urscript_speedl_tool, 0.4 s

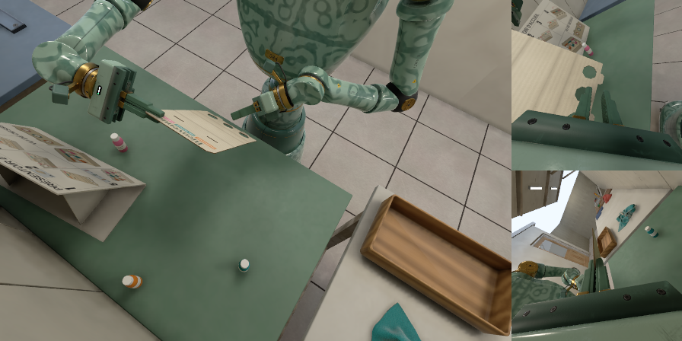R -164 440 334, 90 18 -39, -39 70 -60, 1. L -2 589 463, -84 54 -5, 36 63 69, 19. Base. Camera 761, 7 89 44, 100 -8 0

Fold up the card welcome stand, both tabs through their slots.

speedl(in_tool([-0.001, 0.001, -0.001, 0.00, 0.00, 0.00]), a=5) # right
rq_move(255) # right
speedl(in_tool([-0.051, -0.028, -0.046, -0.30, 0.28, -0.58]), a=5) # left
rq_move(204) # left
set_base([0.000, 0.000, 0.000])
